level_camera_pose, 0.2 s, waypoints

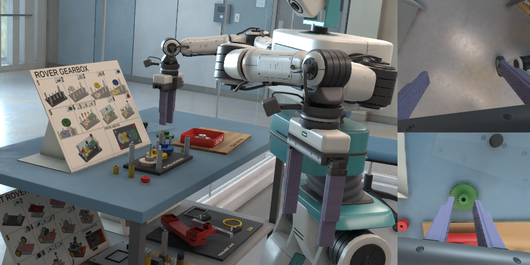R -81 441 1988, 0 100 0, 49 0 87, 34. L 210 357 911, 0 100 0, -26 0 96, 128. Base. Camera 1351, 2 23 97, 100 -8 0
R480610747500600500549500587034 L553589478500600500474500596128 B500500500

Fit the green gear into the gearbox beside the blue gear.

R480612747500600500549500587034
